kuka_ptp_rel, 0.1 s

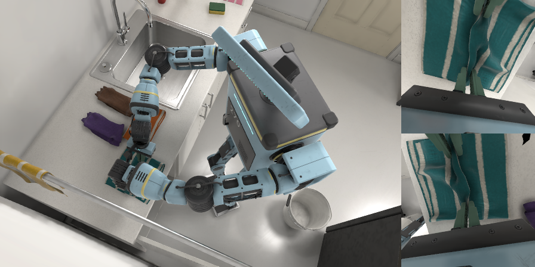R joints 85 29 -95 94 75 -67 17, 483 -84 939, 16 18 -97, 77 -64 1, 5. L joints 91 -3 -106 42 102 -75 -87, 557 9 936, -3 -5 -100, -77 64 0, 10. Torso joints 520. Base. Camera 472 400 2173, -21 -38 -90, -94 34 7

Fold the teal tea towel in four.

R: PTP_REL {A1 0.90, A2 0.07, A3 -0.85, A4 0.26, A5 0.75, A6 0.37, A7 0.24}
R: GRIP(0.3)
L: PTP_REL {A1 0.18, A2 -0.05, A3 0.11, A4 -0.02, A5 0.12, A6 -0.28, A7 0.00}
L: GRIP(6.5)
